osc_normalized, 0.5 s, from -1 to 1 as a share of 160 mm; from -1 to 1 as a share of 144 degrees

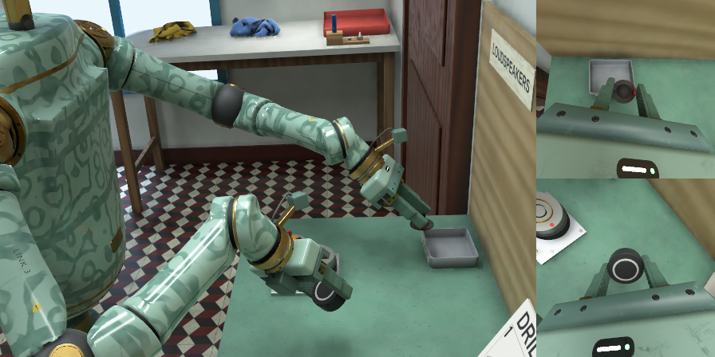R 524 -135 902, 58 29 -76, 76 -53 38, 55. L 700 108 896, 72 -19 -67, -26 -97 0, 38. Base. Camera 533 -964 1490, -10 90 -43, 99 7 -7

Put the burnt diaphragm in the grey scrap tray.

[0.000, 0.000, 0.000, 0.000, 0.000, 0.000, 0.18, 0.314, 0.075, -0.209, -0.001, -0.003, -0.020, 0.35, 0.000, 0.000, 0.000]
